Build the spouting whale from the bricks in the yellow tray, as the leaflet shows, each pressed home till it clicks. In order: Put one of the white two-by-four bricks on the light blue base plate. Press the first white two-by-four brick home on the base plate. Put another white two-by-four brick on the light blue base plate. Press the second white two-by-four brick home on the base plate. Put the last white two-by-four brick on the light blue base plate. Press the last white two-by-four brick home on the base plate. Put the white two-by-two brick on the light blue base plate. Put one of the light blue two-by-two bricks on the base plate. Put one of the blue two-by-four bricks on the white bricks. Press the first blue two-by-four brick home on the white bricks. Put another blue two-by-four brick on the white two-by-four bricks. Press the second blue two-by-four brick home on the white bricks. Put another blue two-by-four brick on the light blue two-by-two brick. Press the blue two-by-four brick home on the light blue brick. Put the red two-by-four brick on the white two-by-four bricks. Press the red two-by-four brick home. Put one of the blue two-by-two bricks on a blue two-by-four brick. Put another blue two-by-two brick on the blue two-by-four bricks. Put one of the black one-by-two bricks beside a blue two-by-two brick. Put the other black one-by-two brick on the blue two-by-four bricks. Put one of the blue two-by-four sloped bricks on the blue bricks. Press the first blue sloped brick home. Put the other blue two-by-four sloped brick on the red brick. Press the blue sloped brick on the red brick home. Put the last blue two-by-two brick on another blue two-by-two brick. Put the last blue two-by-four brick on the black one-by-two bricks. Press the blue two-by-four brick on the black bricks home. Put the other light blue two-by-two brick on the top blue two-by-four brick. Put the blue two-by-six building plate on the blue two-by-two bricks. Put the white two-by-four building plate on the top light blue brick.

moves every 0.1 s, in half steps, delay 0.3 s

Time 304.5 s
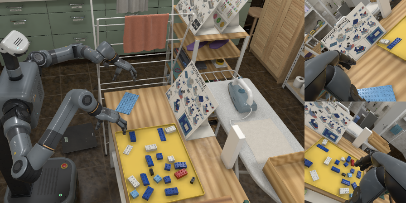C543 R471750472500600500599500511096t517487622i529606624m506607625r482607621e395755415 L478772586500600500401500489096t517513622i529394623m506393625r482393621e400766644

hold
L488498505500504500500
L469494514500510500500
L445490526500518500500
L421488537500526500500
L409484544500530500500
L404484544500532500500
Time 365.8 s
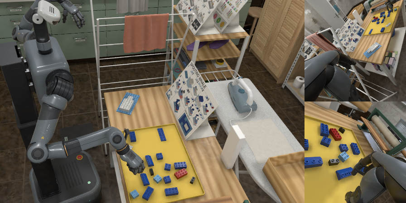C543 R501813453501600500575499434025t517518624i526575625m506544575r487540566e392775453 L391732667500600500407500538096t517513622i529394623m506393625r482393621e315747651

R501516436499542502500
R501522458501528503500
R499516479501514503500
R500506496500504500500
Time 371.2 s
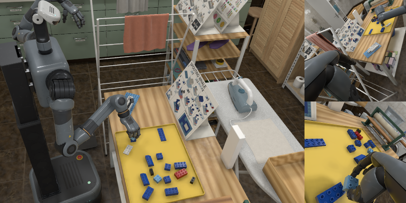C543 R495815525500600500569500428014t516524623i525565625m506545563r486543556e417795480 L391732667500600500407500538096t517513622i529394623m506393625r482393621e316747651

R492500606502488501500t506520495e540504553
R494500602502490501500e535500560
R493498604502490501500e524498568
R492498606502488501500e520496572
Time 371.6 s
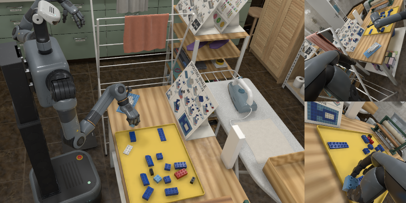C543 R494815549500600500575500434014t517524623i525566625m506545563r486543556e423798495 L391732667500600500407500538096t517513622i529394623m506393625r482393621e316747651

R492498606501488498500
R491498605501488498500
R491500605502488501500e527482567
R493500604502490501500e539476562
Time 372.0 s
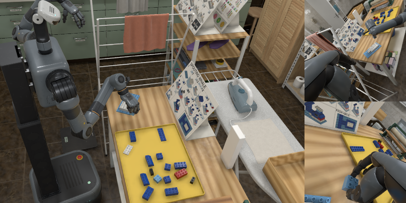C543 R492815569500600499580500440015t517524624i525566625m506545563r486543556e429796511 L391732667500600500407500538096t517513622i529394623m506393625r482393621e315747651

R493498604503490499500e547470559
R493500604502488501500e552464557
R491502603502488501500e557456557
R492508588502492501500e548458548
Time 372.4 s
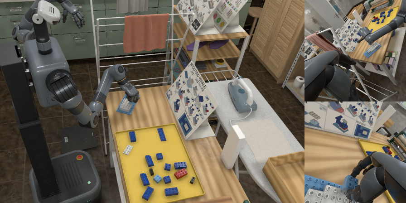C543 R491814593500600500584499446015t518524624i525566625m506545563r486543556e437791526 L391732667500600500407500538096t517513622i529394623m506393625r482393621e315747651

R497516561502494501500e532468534
R499514533t503520495e518482518
R501506512e507492504
hold
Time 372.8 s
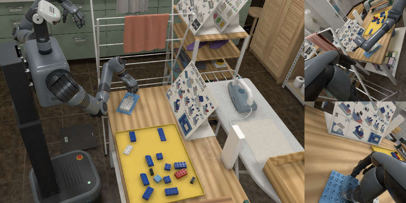C543 R489817613500600499588499452015t518524624i525566625m506545563r486543556e447782537 L391732667500600500407500538096t517513622i529394623m506393625r482393621e316747651

hold
hold
R500500500
R500502500
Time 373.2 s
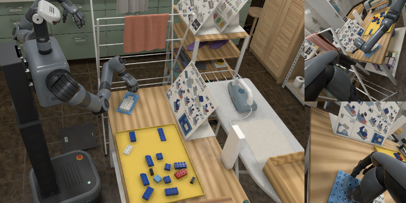C543 R489817613500600500588500453015t517524623i525566625m506545563r486543556e448781538 L391732667500600500407500538096t517513622i529394623m506393625r482393621e315747651

R500506500
R500510500501500503500e510496498
R501516498e513496495
R502522496499500502500e512498495
R500520496e509500495
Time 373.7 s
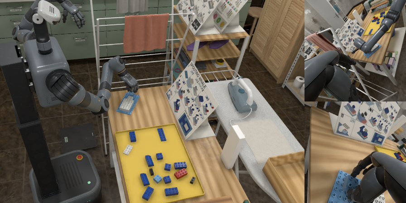C543 R489819614499600500588501452015t517524623i525566625m506545563r486543556e449781537 L391732667500600500407500538096t517513622i529394623m506393625r482393621e315747651

R498516495e508500493
R497512496e508498493
R501510498e509498495
R500508500e505498498
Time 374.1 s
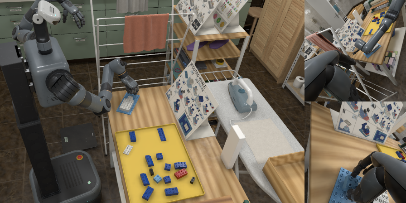C543 R489823613498600500588501452015t517524623i525566625m506545563r486543556e451781536 L391732667500600500407500538096t517513622i529394623m506393625r482393621e316747651

R500508500
R500508500
R500512500
hold
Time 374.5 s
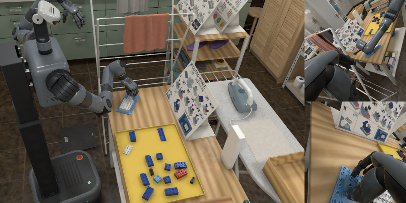C543 R489824613499600500588501452014t517524623i525565625m506545563r486543556e452780536 L391732667500600500407500538096t517513622i529394623m506393625r482393621e316747651

hold
hold
R499512497t505528491i498474490r500500501
R499516497t505531489i498472488
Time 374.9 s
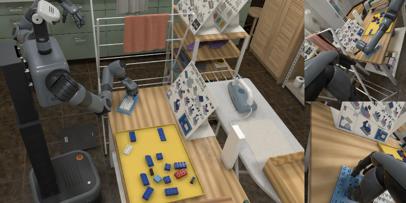C543 R489825613499600500588501452014t516524623i525565624m506545563r486543556e452780536 L391732667500600500407500538096t517513622i529394623m506393625r482393621e315747651

R500520500
R500522500i498471488
R501524498
Rt504529490i498470487
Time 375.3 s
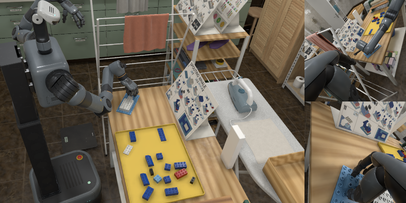C543 R489825613499600501588501452014t516525623i525565624m506545563r486543557e452780536 L391732667500600500407500538096t517513622i529394623m506393625r482393621e315747651

hold
hold
R501512498t503522493i498477491
R501502498t501508498i499492498
R501500498t500499500i500501500
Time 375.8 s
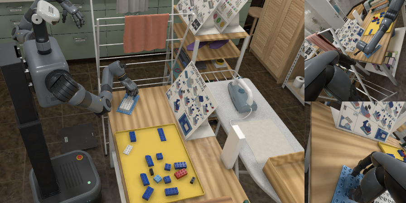C543 R489826613500600501588501452013t515525623i525565624m506545563r486543557e451780536 L391732667500600500407500538096t517513622i529394623m506393625r482393621e315747651

R499494497
R499478497i500501500
R504460493t500499500i500501500
R520460465500496500500t500496500i500504500m500500501
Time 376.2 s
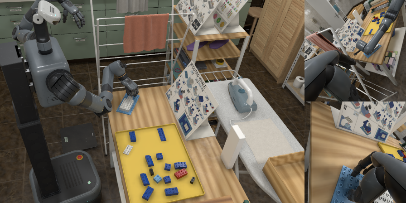C543 R489825613498600500588501452017t515523623i525567625m506545563r486543557e452781535 L392732667500600500407500538096t517513622i529394623m506393625r482393621e316747651

R538468432500492500500t501490500i501511500m500499505r500498504
R548482412500490500500t501486500i501515500m500500506r500497506e532514413
R550494409500490500500t501484500i501516500m500500506r500498507e530510408
R550498409500490500500t501489500m500500506r500499505
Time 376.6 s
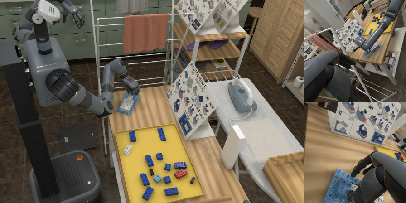C543 R493817605499600500589501455024t515519623i526573625m506545565r487542558e455782528 L391733668500600500407500538096t517513622i529394623m506393625r482393621e315747651

R549498410498490499500t501495500m500499505r500500504
R549500410498490499500i500502500
R550500409500490500500m500500502e508490408
R550498409500490500500e505484409
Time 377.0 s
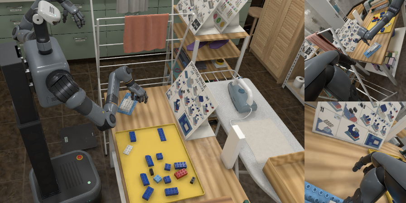C543 R506816582499600500593501463046t517503623i527588625m506544574r487540566e460784507 L391732667500600500407500538096t517513622i529394623m506393625r482393621e316747651

R550498409500490500500e501482413
R548500408500490500500
R549498410500490500500
R550496409500490500500
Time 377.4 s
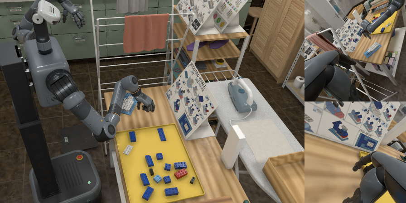C543 R515815564499600500595501470046t517503623i527589625m506544575r487540567e460781487 L392732667500600500407500538096t517513622i529394623m506393625r482393621e315747651

R550498409500490500500e488466425
R550498409500490500500e488462429
R550498409500490500500e485462435
R548498408499490497500e483462440
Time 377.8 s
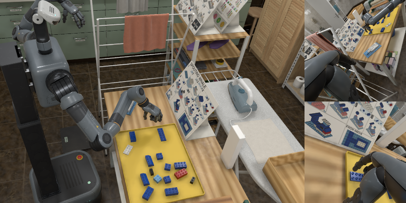C543 R526815544499600500598501478046t517503623i527589625m506544575r487540567e458775470 L391732667500600500407500538096t517513622i529394623m506393625r482393621e316747651

R550498409499490497500e482462446
R550498409500490500500e485462453
R550498409500490500500e487462458
R550498409501490498500e486464464
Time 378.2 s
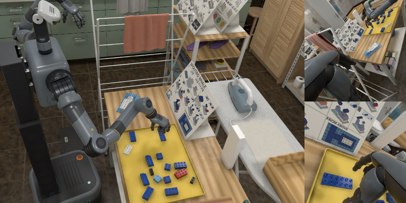C543 R537814524499600500599501486047t517503623i527589625m506544575r487540567e454767457 L391732667500600500407500538096t517513622i529394623m506393625r482393621e315747651

R548498408501490498500e490464471
R548498408500490500500e495464475
R550498409500492500500e500468482
R550500409499492497500e502474487
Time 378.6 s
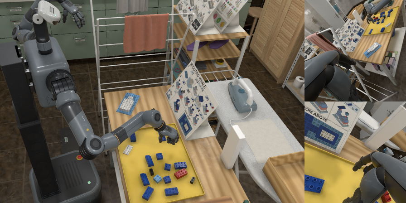C543 R548814503499600500600501494046t517504623i527589625m506544575r487540567e452758448 L391732667500600500407500538096t517513622i529394623m506393625r482393621e316747651

R547502414499490497500e506476492
R535510433500492500500
R521514457500496500500
R510512480
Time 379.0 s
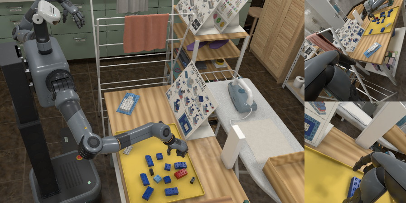C543 R560814481500600500600500503046t517504623i527589625m506544575r487540567e452752445 L391732667500600500407500538096t517513622i529394623m506393625r482393621e316747651

R503504495
hold
hold
R499510502
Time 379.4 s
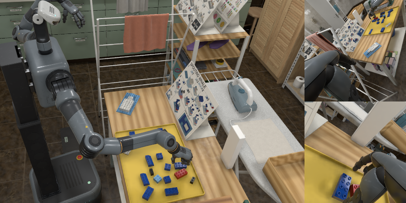C543 R562816477500600500600500504046t517504623i527589625m506544575r487540567e454752446 L391732667500600500407500538096t517513622i529394623m506393625r482393621e316747651

R498522504
R498528504
R499528502
R500524500
R500520500t500503500i500497500
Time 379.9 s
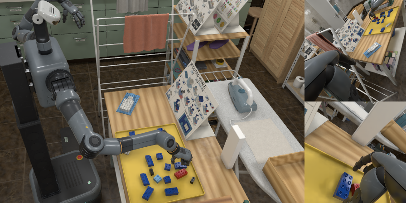C543 R562819478500600500600500504046t517504623i527589625m506544575r487540567e453754447 L391732667500600500407500538096t517513622i529394623m506393625r482393621e316747651

R500512500t500505500i500495500
R498506499t500505500
Rt500505500i500495500
Ri500499500
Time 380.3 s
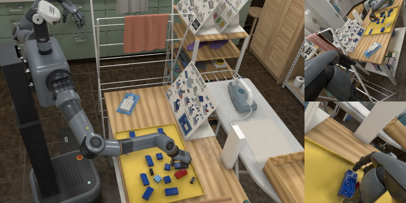C543 R562824478500600500600500504044t517505623i527587625m506544575r487540567e454756448 L391732667500600500407500538096t517513622i529394623m506393625r482393621e316747651

Ri500495500
Rt500511500i499488499m500500497r500500498
Rt501518499i499480498r500500497
Rt501520499m500500497r500500497
R500496500t502521498i498480497m500500497r500500497
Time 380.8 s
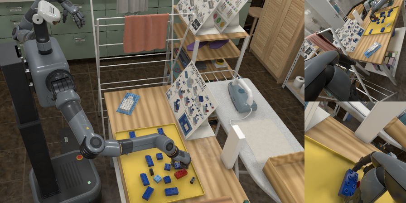C543 R561825478500600500600500504038t516509623i527583625m506544573r487540565e453756448 L391732667500600500407500538096t517513622i529394623m506393625r482393621e316747651

R500478500m500500497r500500497
R497460505500498500500t504521498m500500497r500500497
R480456532500490500500m500500497r500500497
R458462566500482500500
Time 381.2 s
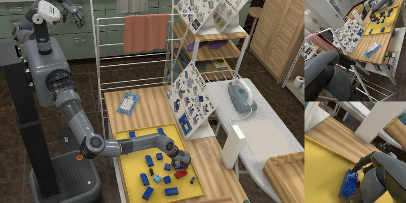C543 R561823478500600500600500504037t515510624i527583625m506544570r487540562e453755448 L392732667500600500407500538096t517513622i529394623m506393625r482393621e316747651

R448476583500476500500m500500497r500501497
R442490590500474500500
R442498590502474501500m500500497
R443500592502474501500m500501498r500501499e498500499
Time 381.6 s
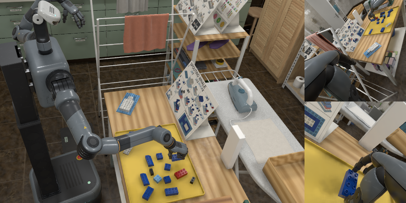C543 R554815490500600500599500516037t516510624i527583625m506544566r487541559e451751444 L391732667500600500407500538096t517513622i529394623m506393625r482393621e316747651

R443498592502474501500
R443496592502474501500
R442498590500474500500
R441500591500474500500
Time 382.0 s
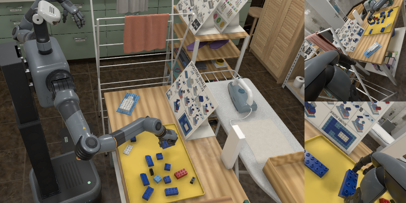C543 R541814511501600500594500535038t516510624i527583625m506545564r487542557e450752444 L392732667500600500407500538096t517513622i529394623m506393625r482393621e316747651

R442498590502474501500
R442496590502474501500
R443496592502474501500
R443498592499474502500
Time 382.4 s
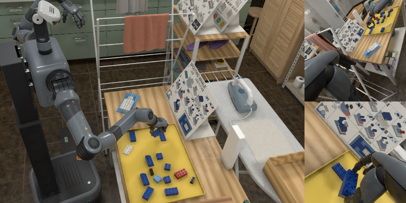C543 R528814531501600500585499553038t516510624i527583625m506545563r487542557e451756447 L391732667500600500407500538096t517513622i529394623m506393625r482393621e316747651

R442498590500474500500
R442498590502474501500
R442498590502474501500t505521497r500501500
R442496590500474500500
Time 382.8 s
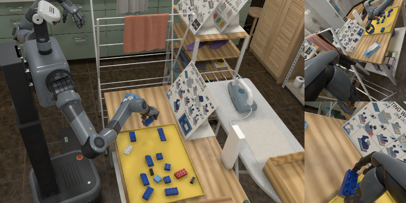C543 R515814551501600500573500569038t516509624i527583625m506545563r487542557e456762454 L391732667500600500407500538096t517513622i529394623m506393625r482393621e316747651

R441496591500476500500e529522554
R441498591502476501500
R444500591502474501500
R447502585500474500500
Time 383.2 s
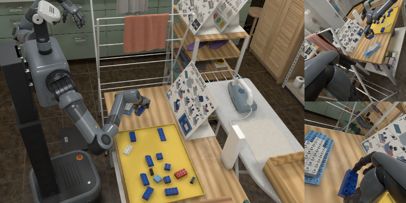C543 R502813571501600500558500582038t517509623i527583625m506545563r486543557e461768465 L391732667500600500407500538096t517513622i529394623m506393625r482393621e316747651

R456508565500480500500
R470516543502488501500
R486512520
hold
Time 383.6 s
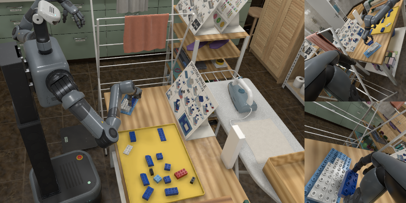C543 R490815591500600500541500591038t517509623i527583625m506545563r486543557e466773479 L391732667500600500407500538096t517513622i529394623m506393625r482393621e315747651

hold
hold
R500500500
Rt502521498
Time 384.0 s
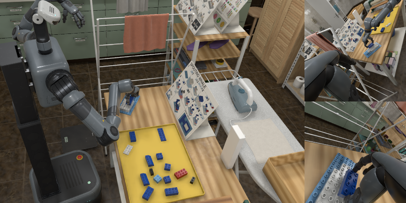C543 R489816592500600500540500591038t517509623i527583625m506545563r486543557e466774481 L391732667500600500407500538096t517513622i529394623m506393625r482393621e316747651

R499502502
R501506503498500499500
R501510503496500500500
R501510503
R500508500
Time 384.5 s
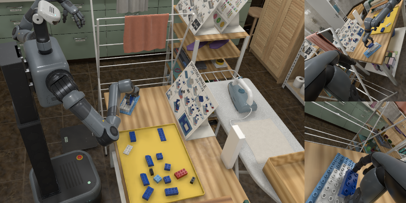C543 R489816592500600500540500591038t516509623i527583625m506545563r486543557e465775481 L391732667500600500407500538096t517513622i529394623m506393625r482393621e316747651

R498506499
R498506499
R500508500
R500510500
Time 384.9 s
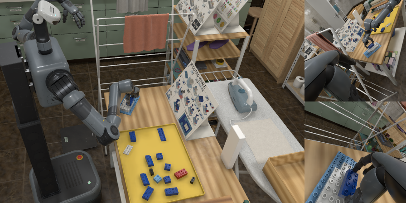C543 R490818592500600498540501591038t516509623i527583625m506545563r486543557e465775482 L391732667500600500407500538096t517513622i529394623m506393625r482393621e316747651

R500512500
R501514498
hold
hold
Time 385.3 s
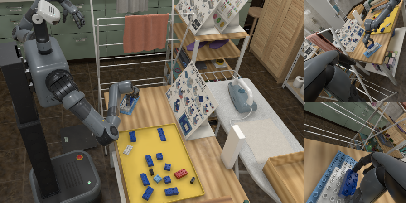C543 R489819593500600499540501591038t516509623i527582625m506545563r486543557e465775482 L391732667500600500407500538096t517513622i529394623m506393625r482393621e316747651

R501506498t503516499i499485499
R501500498t501505500i500495500
R500498500t500499500i500501500
R500496500t500499500
R500488500t500498500i500501500
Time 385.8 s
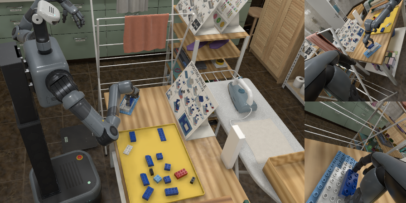C543 R489819592500600499540501591039t516509623i527583625m506545563r486543557e465775482 L391732667500600500407500538096t517513622i529394623m506393625r482393621e316747651

R500480500t500498500i500502500
R502474505t500497500i500504500
R505474513503500499500m500499505r500498504
R507484535505500498500m500500506r500499505
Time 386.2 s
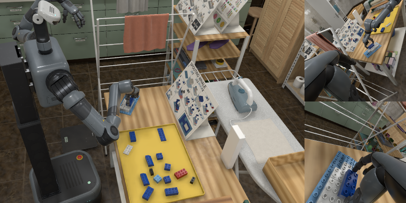C543 R490817593500600499540501591042t516506623i527585625m506545563r486543557e466775482 L391732667500600500407500538096t517513622i529394623m506393625r482393621e315747651

R511496550505500498500m500500506r500499505
R509504540m500500506r500499505
R503510521503500499500r500499505
R501514507m500499504
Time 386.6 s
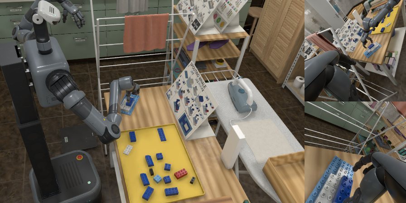C543 R491813600501600502540498591046t516504623i527588625m506545569r487542561e468775488 L391732667500600500407500538096t517513622i529394623m506393625r482393621e315747651

R501518498
R499522497
R500534496t501501500
R501540494
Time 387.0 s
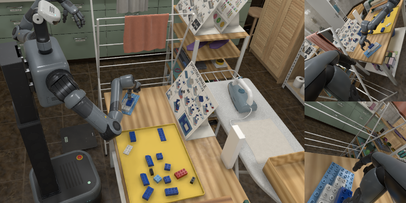C543 R492815603501600503540497591046t516504623i527588625m506544575r487541566e467776490 L391732667500600500407500538096t517513622i529394623m506393625r482393621e316747651

R503544490
hold
Rt502503501
R500540491
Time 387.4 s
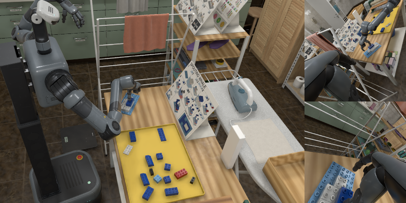C543 R492816603501600502540498592047t516503623i527588625m506543575r487541566e468776491 L391732667500600500407500538096t517513622i529394623m506393625r482393621e315747651

Rt502502502
R500536491
R500518491t503502502
R502498492505502498500t503499501i500503500
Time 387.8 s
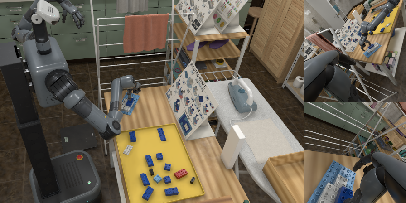C543 R492816603501600500540499592045t516504623i527588625m506543575r487541566e468776491 L391732667500600500407500538096t517513622i529394623m506393625r482393621e315747651

R504478488
R506464479505504498500t501496499i500502500
R518470446503512499500t499497499
R528484416503518499500e486482424
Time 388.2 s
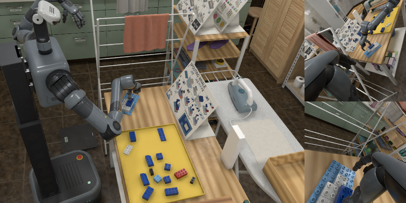C543 R492813601501600502541498591047t518504625i528591625m506543575r487541566e468775489 L392732667500600500407500538096t517513622i529394623m506393625r482393621e316747651

R534496401502518501500
R536500400499518502500t499500500
R536504400499520502500
R535504401500520500500
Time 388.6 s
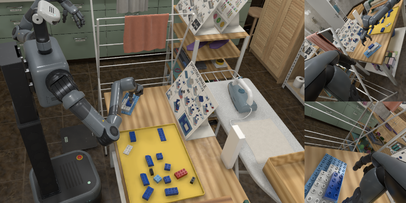C543 R498810582501600503552497585049t517501624i528591625m506543575r487541566e465772475 L391732667500600500407500538096t517513622i529394623m506393625r482393621e316747651

R534504401498518499500
R534504399497518501500
R536504400499520502500
R536502400499520502500
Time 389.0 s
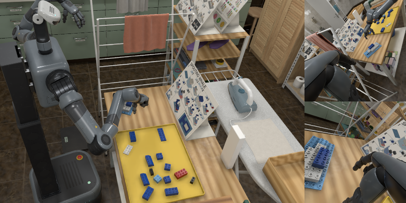C543 R505810563501600502563497578049t517502624i528591625m506543575r487541566e457765458 L391732667500600500407500538096t517513622i529394623m506393625r482393621e316747651

R534502401499520502500
R534504401498520499500
R534504399498520499500
R536504400499518502500
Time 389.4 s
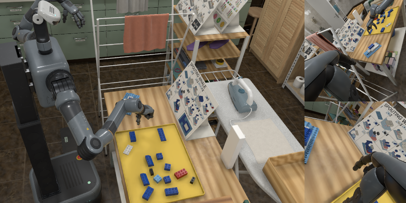C543 R513811540500600502574498567049t517502624i528591625m506543575r487541566e449755445 L392732667500600500407500538096t517513622i529394623m506393625r482393621e316747651

R536504400499518502500
R536504400498520499500e474454476
R534504399498520499500e476462481
R534502401497520501500e478468485
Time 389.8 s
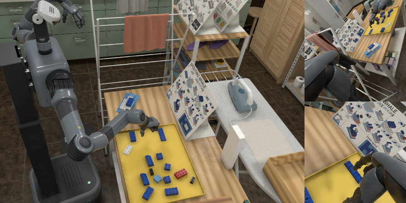C543 R520812518500600502583499556049t517502624i528591625m506543575r487541566e442744437 L391732667500600500407500538096t517513622i529394623m506393625r482393621e316747651

R534502401497520501500
R534504399498520499500
R534504399500520500500
R534502399500518500500
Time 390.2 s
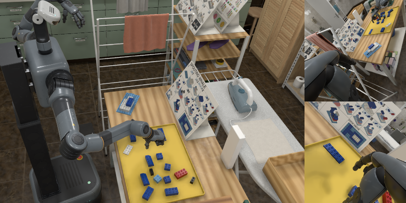C543 R528812496500600501590499543049t517502624i528591625m506543575r487541566e437736434 L391732667500600500407500538096t517513622i529394623m506393625r482393621e316747651

R534502399497518501500
R534504401497520501500
R535502401498520499500
R534502399498520499500e510490503
